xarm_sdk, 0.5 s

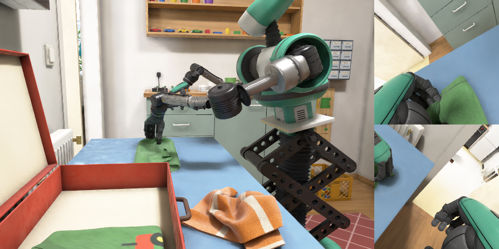R 442 -344 142, -1 0 -100, 100 1 -1, 34, tips 15 22 124, 21 71 125, 4 71 125, -13 71 122, -28 74 109. L 547 -132 17, 0 0 -100, -22 98 0, 35, tips 15 -21 124, 21 -70 125, 4 -70 125, -12 -71 122, -27 -73 109. Base. Camera 578 1138 304, -12 -98 -17, -99 12 1
right.set_servo_cartesian([441.9, -344.4, 141.5, -179.6, 0.0, 90.4])
right.set_gripper_position(302)
right.move_thumb(15.1, 22.2, 124.3)
right.move_index(21.0, 71.3, 125.5)
right.move_middle(4.2, 71.5, 125.1)
right.move_ring(-12.9, 71.5, 122.1)
right.move_little(-27.8, 73.9, 109.0)
left.set_servo_cartesian([547.2, -131.6, 17.2, 179.8, 0.2, -167.4])
left.set_gripper_position(306)
left.move_thumb(15.2, -20.7, 124.4)
left.move_index(20.9, -70.2, 125.4)
left.move_middle(3.7, -70.2, 125.3)
left.move_ring(-12.4, -70.7, 121.7)
left.move_little(-27.2, -72.9, 109.1)
base.move(0.0, 0.0, 0.0)

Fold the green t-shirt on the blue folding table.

right.set_servo_cartesian([442.3, -344.5, 141.3, -179.6, 0.0, 90.4])
right.set_gripper_position(305)
right.move_thumb(15.1, 22.3, 124.3)
right.move_index(21.0, 71.1, 125.5)
right.move_middle(4.1, 72.0, 125.2)
right.move_ring(-13.0, 71.5, 122.1)
right.move_little(-28.0, 73.6, 109.2)
left.set_servo_cartesian([545.5, -124.4, 14.8, 179.8, 0.1, -167.3])
left.set_gripper_position(157)
left.move_thumb(15.0, -28.9, 124.4)
left.move_index(20.8, -59.7, 125.5)
left.move_middle(3.7, -60.5, 125.2)
left.move_ring(-12.4, -60.9, 121.7)
left.move_little(-27.3, -63.2, 109.1)
base.move(0.1, 0.0, 0.0)
